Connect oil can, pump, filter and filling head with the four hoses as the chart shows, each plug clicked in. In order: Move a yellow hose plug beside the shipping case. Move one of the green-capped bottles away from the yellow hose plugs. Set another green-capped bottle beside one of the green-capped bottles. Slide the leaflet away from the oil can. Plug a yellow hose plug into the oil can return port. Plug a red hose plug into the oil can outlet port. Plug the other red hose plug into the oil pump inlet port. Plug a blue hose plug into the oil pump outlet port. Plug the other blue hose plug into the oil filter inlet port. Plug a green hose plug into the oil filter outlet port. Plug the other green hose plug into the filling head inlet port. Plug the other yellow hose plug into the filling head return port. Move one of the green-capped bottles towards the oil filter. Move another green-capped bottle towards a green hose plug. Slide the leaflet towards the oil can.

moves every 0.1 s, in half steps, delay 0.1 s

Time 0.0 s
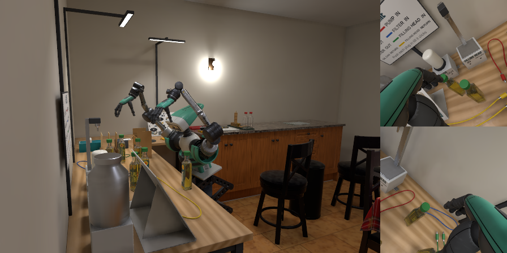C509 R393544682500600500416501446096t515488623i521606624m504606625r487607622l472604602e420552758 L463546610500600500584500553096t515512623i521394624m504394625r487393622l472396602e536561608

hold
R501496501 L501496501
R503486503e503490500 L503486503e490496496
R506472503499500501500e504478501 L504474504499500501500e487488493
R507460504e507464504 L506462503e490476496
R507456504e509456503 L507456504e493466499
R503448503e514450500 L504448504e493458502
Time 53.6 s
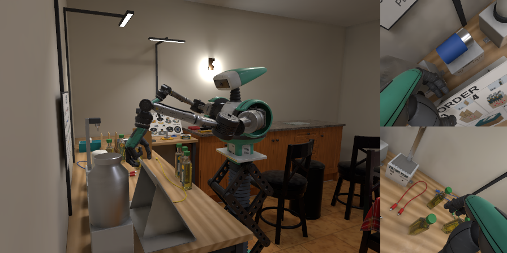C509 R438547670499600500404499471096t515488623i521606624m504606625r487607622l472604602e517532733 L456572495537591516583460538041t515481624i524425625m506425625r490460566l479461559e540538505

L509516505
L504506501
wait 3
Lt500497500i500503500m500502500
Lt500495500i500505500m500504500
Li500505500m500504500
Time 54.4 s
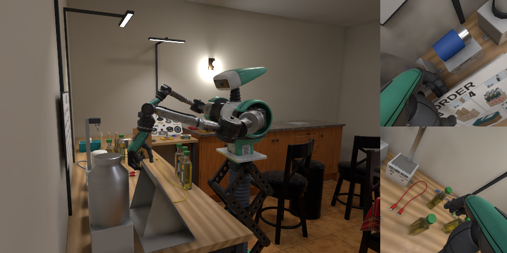C509 R438547670499600500404499471096t515488623i521606624m504606625r487607622l472604602e517532733 L458574495537591516583459537038t515480624i524427625m506426625r490460566l479461559e542539504

Lt500495500i500505500m500504500
Lt500496500i500505500m500504500
Lt500496500i500505500m500504500
Lt500496500i500505500m500504500
Lt499496500i500505500m500504500
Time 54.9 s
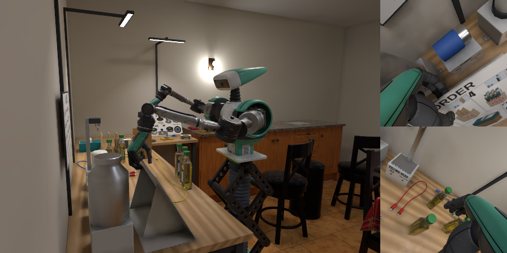C509 R438547670499600500404499471096t515488623i521606624m504606625r487607622l472604602e517532733 L458574495537591516583459537025t516473624i524435625m506433625r490460566l479461559e542539504

Lt499496500i500505500m500504500
Lt500496500i500505500m500504500
Lt500495500i500505500m500504500
Lt500495500i500505500m500504500
Lt500495500i500506500m500505500
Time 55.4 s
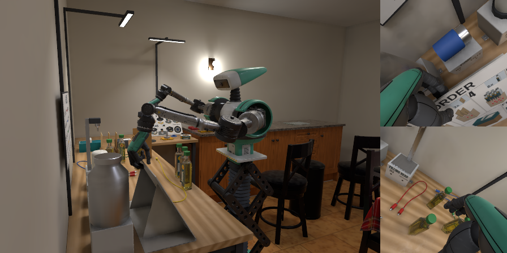C509 R438547670499600500404499471096t515488623i521606624m504606625r487607622l472604602e517532733 L458574495537591516583459537012t515467624i524442626m506439625r490460566l479461559e542539504

Lt500495500i500501500m500505500
Lt500495500m500505500
Lt500495500m500505500
Lt500495500m500501500
Lt501492497i499506498m500504498r500500499
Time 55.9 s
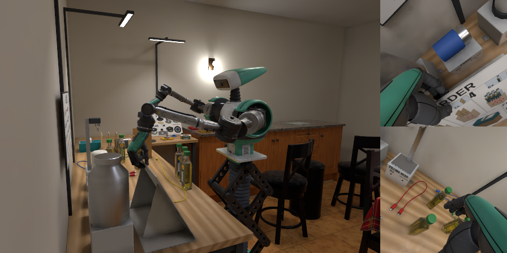C509 R438547670499600500404499471096t515488623i521606624m504606625r487607622l472604602e517532733 L457574495537591516583459537001t515460625i524443626m506444626r490460566l479461559e542539504

Lt502480490i497512495m499510494r500500497l500500498
Lt504470483i496518492m499517490l501500497
Lt504469483r500500497
Lt505470484i497517493r500500497l501499497
Lr500500497
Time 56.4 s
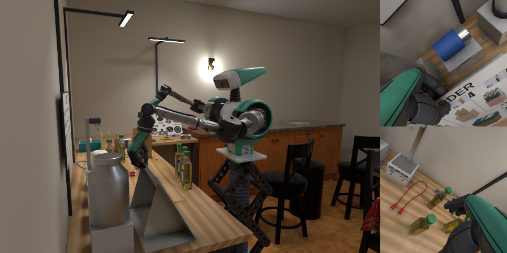C509 R438547670499600500404499471096t515488623i521606624m504606625r487607622l472604602e517532733 L458574495537591516583459537000t514458623i523446625m501446624r490460563l479461557e542539504

Lr500500497l500500498
L503496500r500500497l500500498
hold
Lt504469483r500499498l500499498
hold
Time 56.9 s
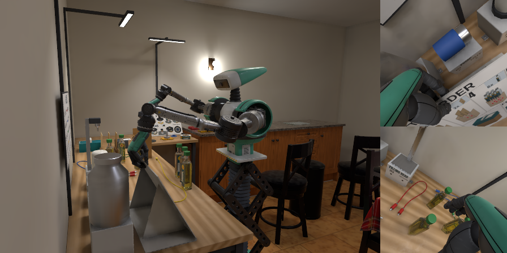C509 R438547670499600500404499471096t515488623i521606624m504606625r487607622l472604602e517532733 L458574495537591516583459537000t515458624i524446625m501446624r490460558l479460553e542539503

hold
L516488507497498506500i496516492m504515491r499499499l500499499
L531476513495498514500
L544466520492500517500
L549460521491500519500t501470484i493517492m500514493r500499499l500500499
L552456524492500520500
